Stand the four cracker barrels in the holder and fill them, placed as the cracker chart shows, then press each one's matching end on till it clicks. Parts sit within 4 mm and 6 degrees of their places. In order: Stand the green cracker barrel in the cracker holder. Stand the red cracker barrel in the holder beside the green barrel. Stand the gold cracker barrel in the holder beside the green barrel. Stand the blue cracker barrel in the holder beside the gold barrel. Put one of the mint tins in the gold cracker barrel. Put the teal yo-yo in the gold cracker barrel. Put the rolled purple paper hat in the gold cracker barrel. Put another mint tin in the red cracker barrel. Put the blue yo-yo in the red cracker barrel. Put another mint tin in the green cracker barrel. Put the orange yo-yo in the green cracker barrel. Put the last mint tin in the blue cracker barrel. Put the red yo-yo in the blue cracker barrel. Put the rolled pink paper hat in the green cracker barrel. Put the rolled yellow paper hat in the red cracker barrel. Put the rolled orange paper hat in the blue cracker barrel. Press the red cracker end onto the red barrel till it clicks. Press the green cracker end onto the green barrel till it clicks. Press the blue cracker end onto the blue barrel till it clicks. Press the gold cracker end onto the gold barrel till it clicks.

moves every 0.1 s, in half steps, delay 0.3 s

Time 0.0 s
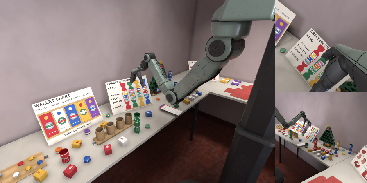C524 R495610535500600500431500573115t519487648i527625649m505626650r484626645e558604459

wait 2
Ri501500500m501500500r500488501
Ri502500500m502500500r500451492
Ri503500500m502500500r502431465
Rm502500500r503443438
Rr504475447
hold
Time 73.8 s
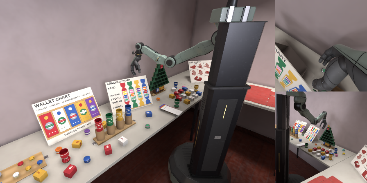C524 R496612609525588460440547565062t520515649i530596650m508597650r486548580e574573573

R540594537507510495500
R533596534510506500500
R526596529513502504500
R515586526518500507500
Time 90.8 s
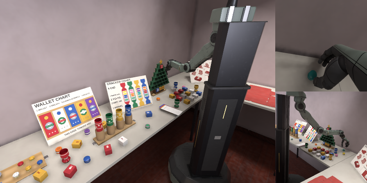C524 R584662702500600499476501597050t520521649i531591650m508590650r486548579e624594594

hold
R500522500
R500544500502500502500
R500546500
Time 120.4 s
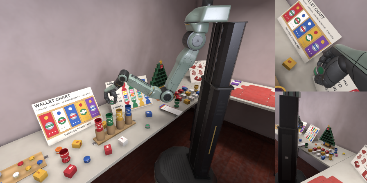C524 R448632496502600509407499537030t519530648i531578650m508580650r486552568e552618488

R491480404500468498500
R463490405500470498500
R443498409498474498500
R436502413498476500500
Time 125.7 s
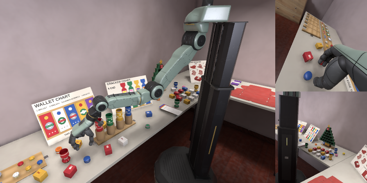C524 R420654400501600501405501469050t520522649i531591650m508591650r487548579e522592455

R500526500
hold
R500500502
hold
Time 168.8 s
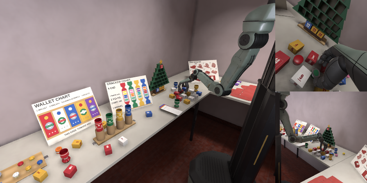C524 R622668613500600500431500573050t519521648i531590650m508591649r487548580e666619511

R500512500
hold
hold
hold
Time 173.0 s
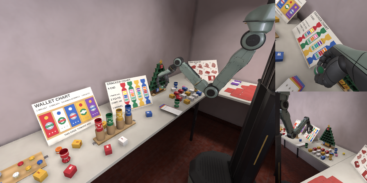C524 R548625549501600501412501548031t520530648i531580650m508581649r487551567e636615501

R420496428500490502500
R420498428498490502500
R420500428498490502500
R420500428500490502500
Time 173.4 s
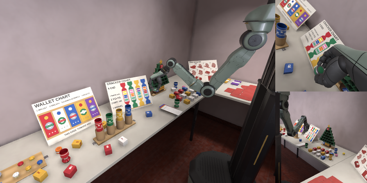C524 R530624533501600501409501541031t520530648i531580650m508581649r487551567e626611498

R420500428500490502500
R420500428498490502500
R420502428498490502500
R419504431500490502500
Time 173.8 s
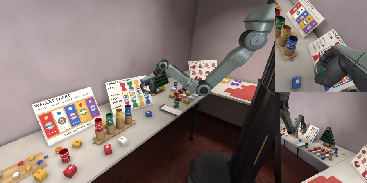C524 R512624517501600501406501534031t520530648i531580650m508581649r487551567e614605493

R421506430500490502500
R423510432498490502500
R431514438498492502500
R441516449500492502500
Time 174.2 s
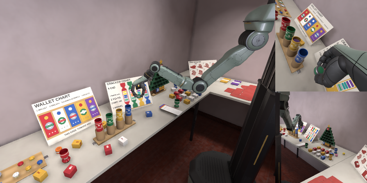C524 R494625501502600500404501527031t520530648i531580650m508581649r487551567e602595488

R456520464
R476526480499498504500
R491522494499498504500
hold
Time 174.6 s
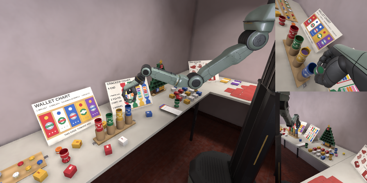C524 R479628488502600500402502521031t520530648i531580650m508581649r487551567e593585483

R501502504t499505499i500496499
hold
hold
Rt501506499i500497499m500498499
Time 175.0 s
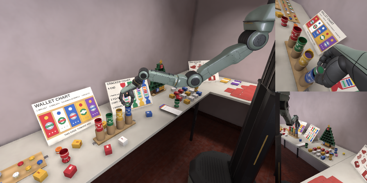C524 R477631487500600500402500520031t520530648i531580650m508581649r487551567e593585483

hold
hold
hold
R503494504
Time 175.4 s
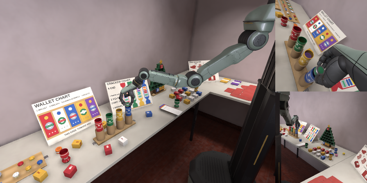C524 R477632487500600500402500520031t519530648i531580650m508581649r487551567e593585483

R503492504500502500500
R503500504
R500510502
R500516500
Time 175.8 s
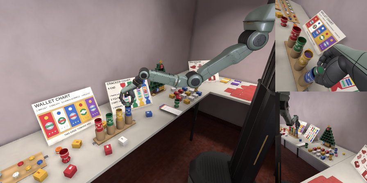C524 R477631487500600500402500520031t519530648i532580650m508581649r487551567e593586483

R500516500
R500510500
hold
hold
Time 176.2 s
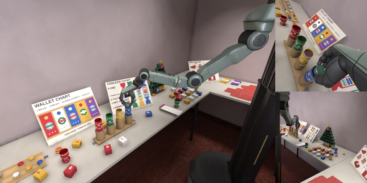C524 R477634488500600500402500521031t519530648i532580650m508581649r487551567e593586483

hold
hold
R502502498
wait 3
Rt501503500i500498500m500499500
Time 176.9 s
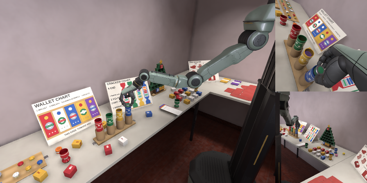C524 R477634487500600500402500521031t519530648i531580650m508581649r487551567e594586483

Rt500501500i500499500m500500501
R500500500t500499500i500501500m500501500
hold
Rt500499500i500502500m500502500
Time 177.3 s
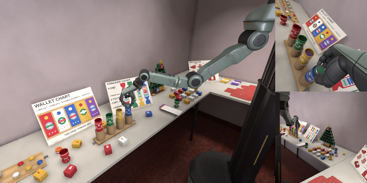C524 R478634487500600500402500521032t520529649i532580650m508581649r487551567e594586483

Rt500499500m500502500
Rt500495500i500505500m500506500r500500501
Rt500493500i499509500m500510501r500498506
Rt500495500m500507501r500499506
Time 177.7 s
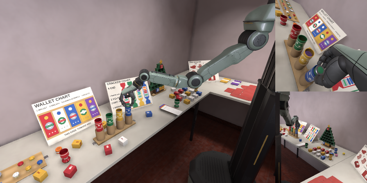C524 R477634487500600500402500521035t519528649i532582650m508583649r487551567e594586483

Rr500499507
Rr500499506
Rr500499505
Rr500499503
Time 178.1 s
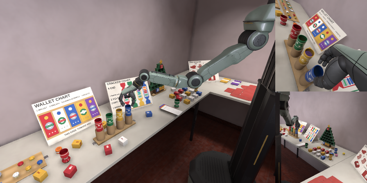C524 R477634487500600500402500521050t519522649i531590650m508591650r487550574e594586483

hold
R505490503
R511474506
R529468513
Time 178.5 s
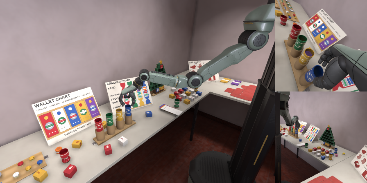C524 R477634487500600500402500521050t519521649i531591650m508591650r487548579e593586483

R553472522
R571478529500502498500
R584484532
R591490535500502498500
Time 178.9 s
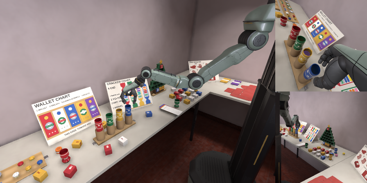C524 R484628490500600500402500521050t519522649i531591650m508591650r487548579e598592484

R595494538500504498500
R597496538
R598498540
R598500540499502496500
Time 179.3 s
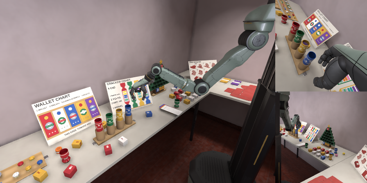C524 R504625497499600500403499523050t519522649i531591650m508591650r487548579e613604487

R598502540499504496500
R600502539
R599502537500502498500
R597504538
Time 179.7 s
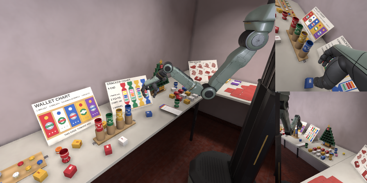C524 R525625506499600500403499525050t519522649i531591650m508591650r487548579e628613489

R598508540501504496500
R596510540
R591516537500502498500
R584520532500502498500
